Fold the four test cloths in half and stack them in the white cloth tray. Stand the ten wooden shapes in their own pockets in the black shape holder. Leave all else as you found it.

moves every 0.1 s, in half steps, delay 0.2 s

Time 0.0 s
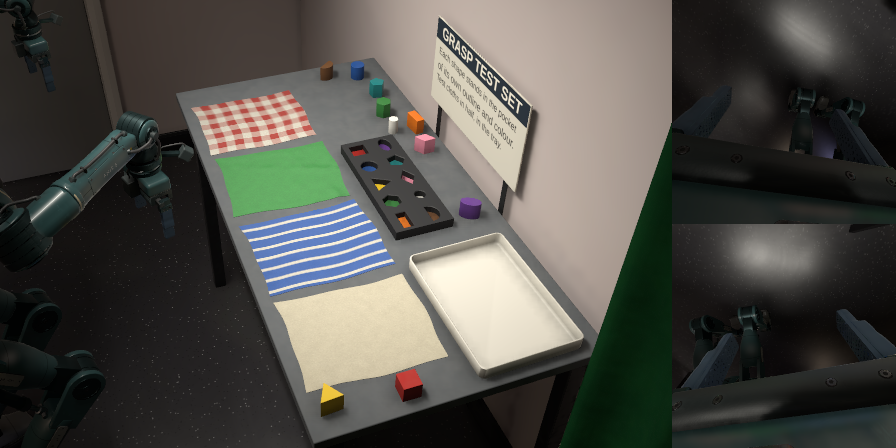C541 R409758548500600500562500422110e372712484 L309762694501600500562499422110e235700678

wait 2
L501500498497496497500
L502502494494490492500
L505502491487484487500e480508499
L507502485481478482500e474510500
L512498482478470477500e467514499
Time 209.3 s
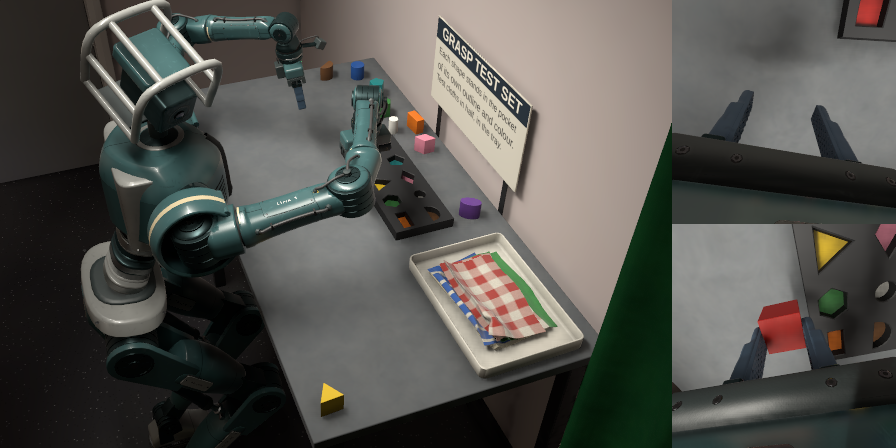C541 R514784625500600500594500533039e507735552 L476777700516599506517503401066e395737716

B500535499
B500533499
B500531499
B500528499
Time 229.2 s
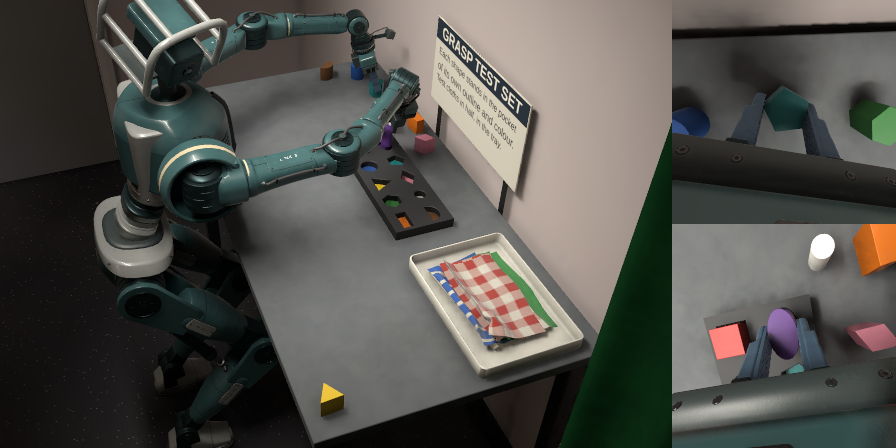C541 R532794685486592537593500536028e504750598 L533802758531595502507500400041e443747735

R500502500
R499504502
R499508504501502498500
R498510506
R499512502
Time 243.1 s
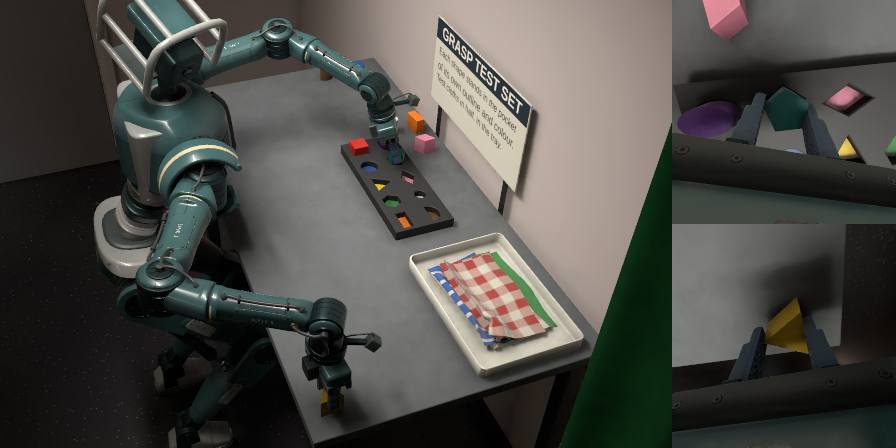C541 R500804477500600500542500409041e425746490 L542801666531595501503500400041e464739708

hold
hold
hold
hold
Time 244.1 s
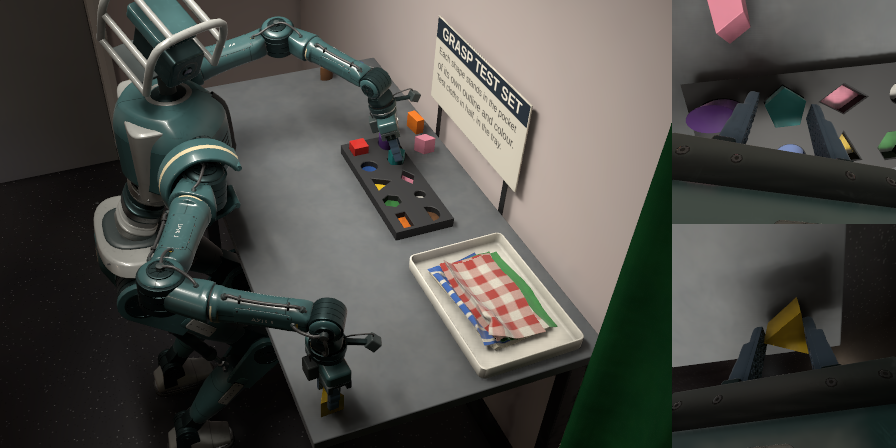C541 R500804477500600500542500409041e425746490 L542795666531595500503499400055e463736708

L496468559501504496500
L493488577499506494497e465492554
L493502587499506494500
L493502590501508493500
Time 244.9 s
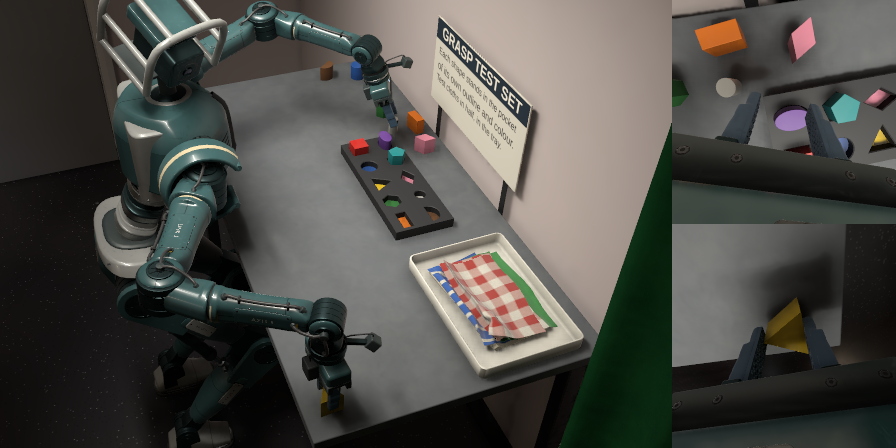C541 R500804477500600500542500409041e425746490 L540787693538593498495500400052e450735727

L495502556500504497500e475504524
L496500536500502497500e486500514
Le491504508
L501500506
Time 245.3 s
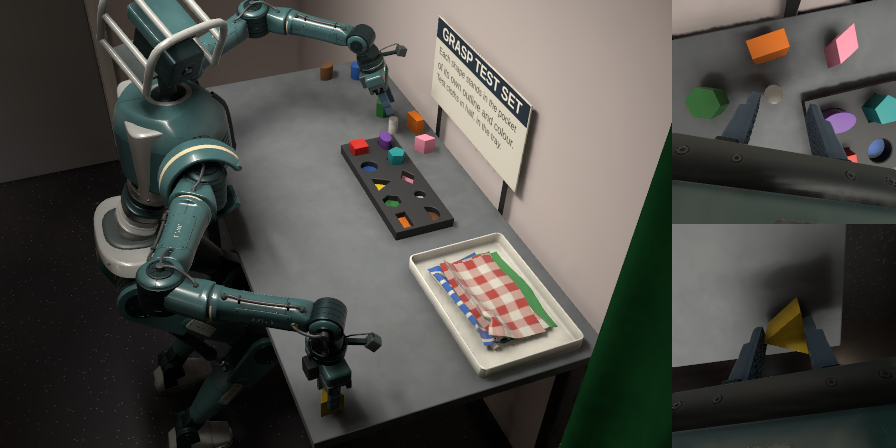C541 R500804477500600500542500409041e425746490 L539787706540591496491500400052e445736732

L500500500
hold
L500502500500500500497
L503512500
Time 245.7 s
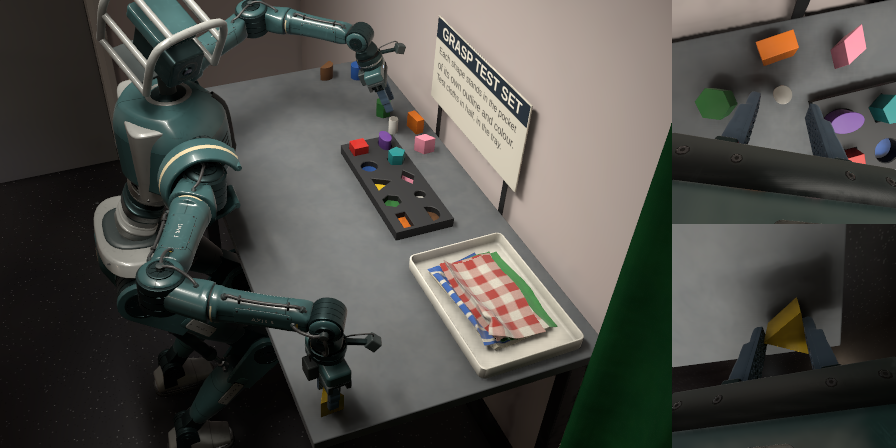C541 R500804477500600500542500409041e425746490 L539787708541591496491500400052e445737733

L506524499500500500497
L510538498
L510544498
L510544498
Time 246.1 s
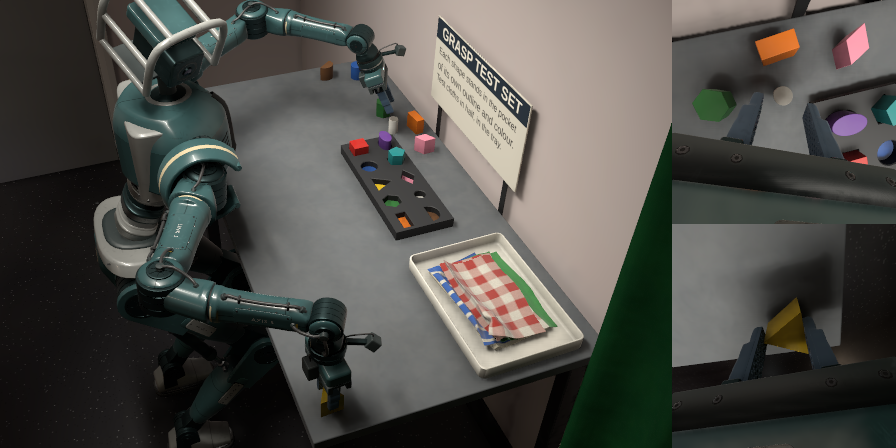C541 R500804477500600500542500409041e425746490 L540790708541591496491500400046e446739732

L508540499
L507532498
L506526499500500500497
L503514500
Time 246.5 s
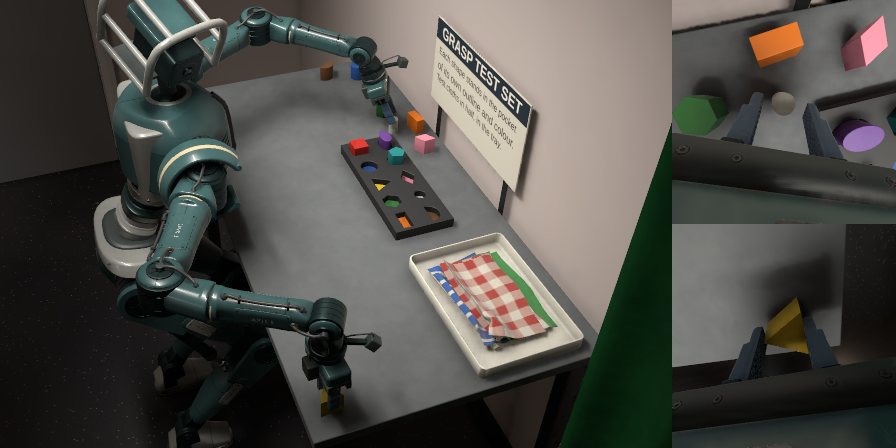C541 R500804477500600500542500409041e425746490 L542799707541591496491500400046e448743731

hold
L500500500
hold
hold
hold
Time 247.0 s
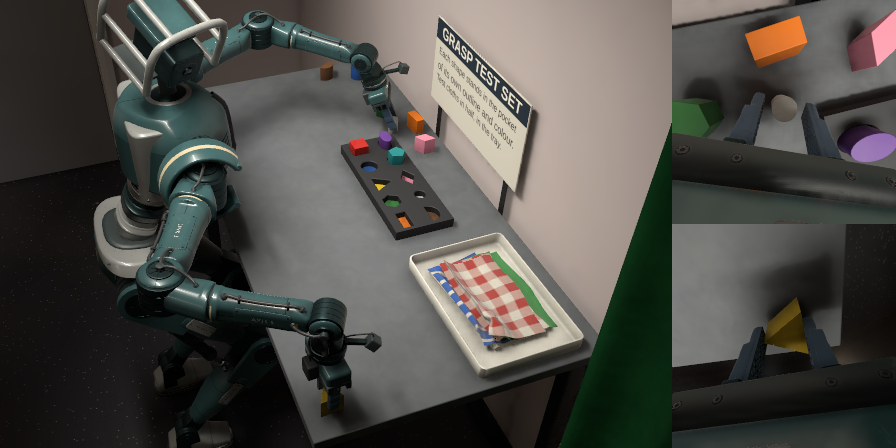C541 R500804477500600500542500409041e425746490 L542802707541591496491500400043e448744731

L500500500500500500460
L500500500500500500460
L500500500500500500460
L500500500500500500466
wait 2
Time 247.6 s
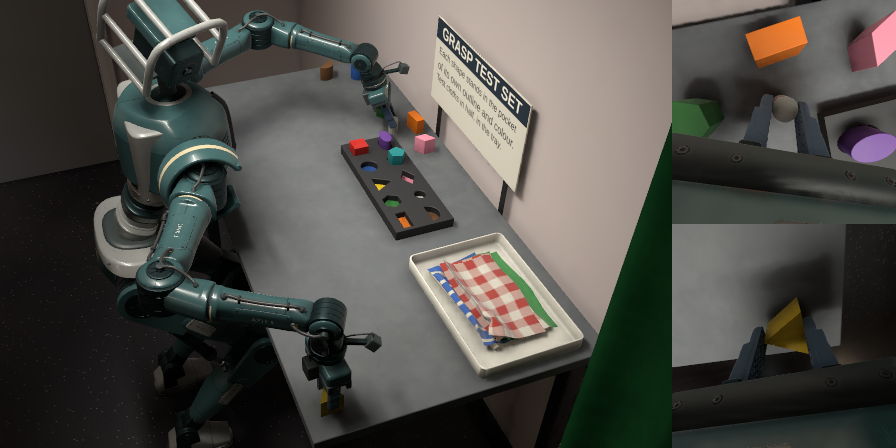C541 R500804477500600500542500409041e425746490 L542802707541591496491500400025e448744731

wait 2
L500488500
L500474500e498480499
L500456500
L500448500
L501442498
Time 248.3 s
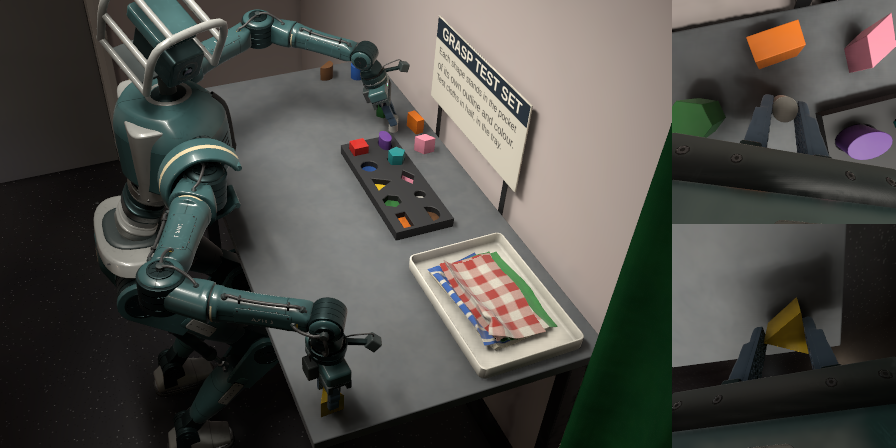C541 R500804477500600500542500409041e425746490 L542798707541591496491500400025e448741731

L502440491
L506450464
L511462436
L514482413e530478460
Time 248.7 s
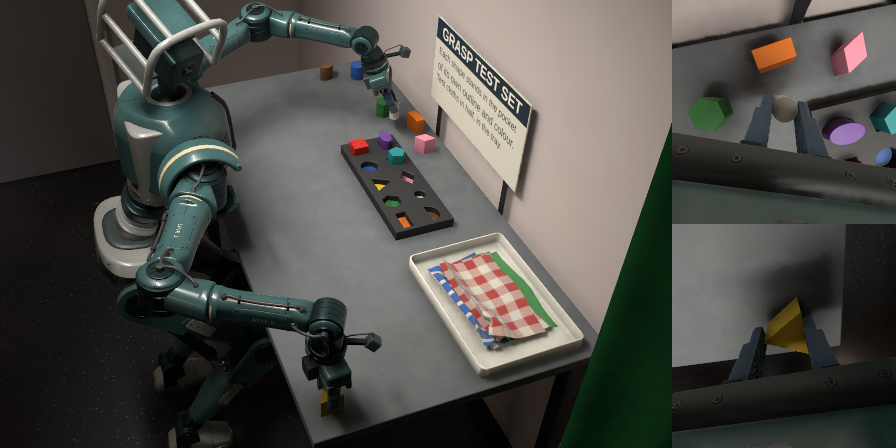C541 R500804477500600500542500409041e425746490 L543786706541591496491500400025e449737729

L515492403
L515500401
L515500401
L515500401
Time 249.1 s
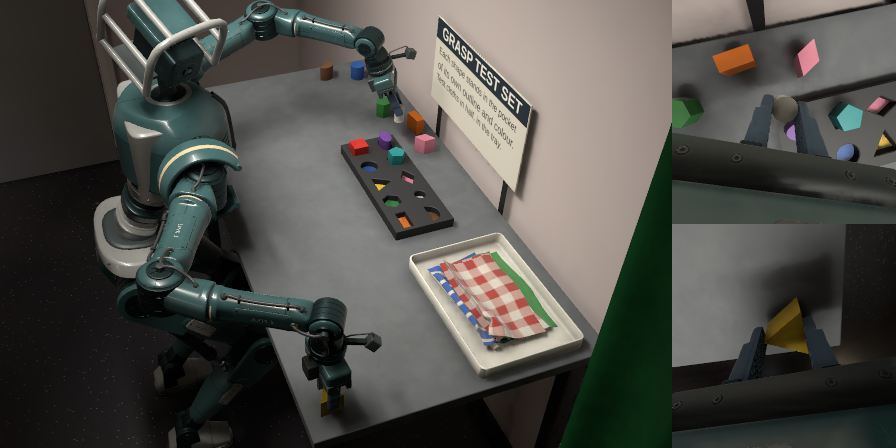C541 R500804477500600500542500409041e425746490 L545783688541591497491500400025e456733720

L516500399e534494437
L515500401e532492433
L516500399498500499500e530494429
L516500402
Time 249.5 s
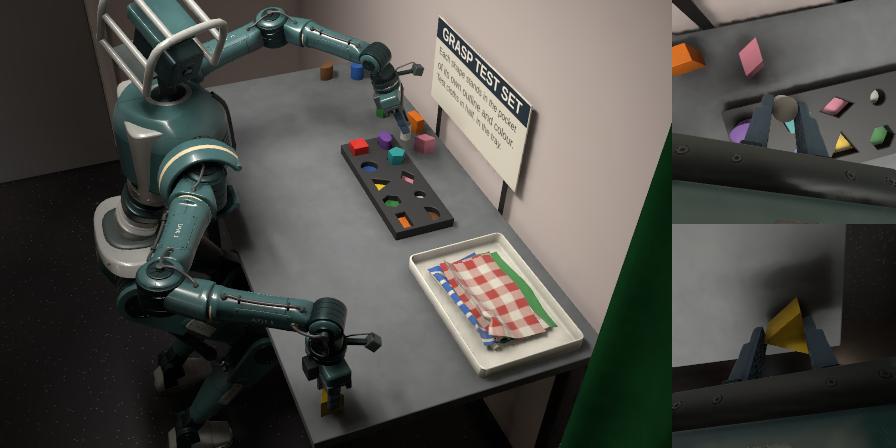C541 R500804477500600500542500409041e425746490 L548783670540591497491500400025e461733711

L516500402
L515500401
L513502402
L512512416
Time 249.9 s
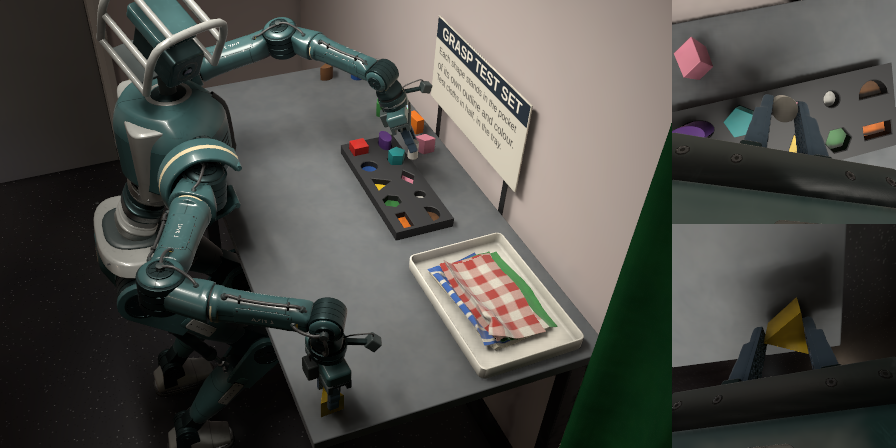C541 R500804477500600500542500409041e425746490 L552783646541591496491500400025e469734690

L509526435
L506536461
L501540486e505518488
L501536498e503514500
